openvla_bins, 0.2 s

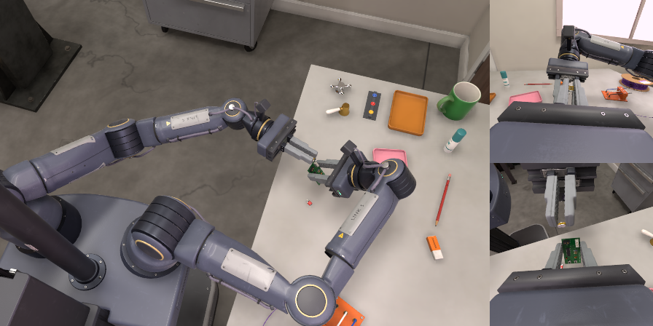R 185 19 1052, -60 -7 80, 55 -76 35, 34. L 159 -17 997, 81 49 -31, -58 72 -38, 10. Camera 1055, -1 -49 -87

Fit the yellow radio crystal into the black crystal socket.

128 128 128 128 128 128 0 137 138 137 128 128 128 18
